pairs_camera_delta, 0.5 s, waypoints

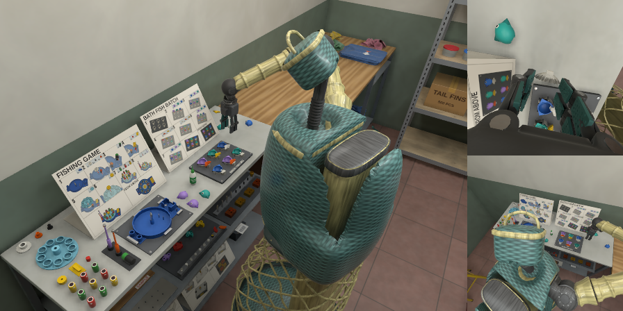R -24 -153 1904, -3 79 61, 77 41 -49, 47. Camera 1137, 3 -79 -61

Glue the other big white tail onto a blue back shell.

position x=-5 y=+72 z=-93 rotation rx=+0.8 ry=-33.8 rz=-26.0 grip=-6
